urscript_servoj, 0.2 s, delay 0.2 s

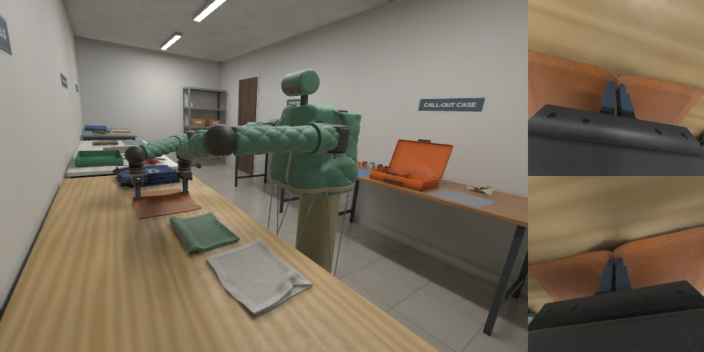R joints 77 47 -84 93 80 -87 -135, 845 -287 842, 0 0 -100, 0 -100 0, 4. L joints 91 0 -104 95 89 -76 95, 614 -286 841, 0 0 -100, 0 100 0, 6. Torso joints 630. Base. Camera 983 1009 1264, -55 -80 -24, -83 55 6
servoj([1.3430, 0.8183, -1.4648, 1.6158, 1.4014, -1.5103, -2.3499]) # right
rq_move(245) # right
servoj([1.5811, -0.0051, -1.8098, 1.6594, 1.5516, -1.3319, 1.6667]) # left
rq_move(242) # left
set_torso([0.630])
set_base([0.000, 0.000, 0.0000])

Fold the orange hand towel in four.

servoj([1.4129, 0.8281, -1.4515, 1.6362, 1.4397, -1.5863, -2.3353]) # right
rq_move(255) # right
servoj([1.6420, 0.0039, -1.7538, 1.6796, 1.6140, -1.3622, 1.6667]) # left
rq_move(239) # left
set_torso([0.629])
set_base([0.000, 0.000, 0.0001])
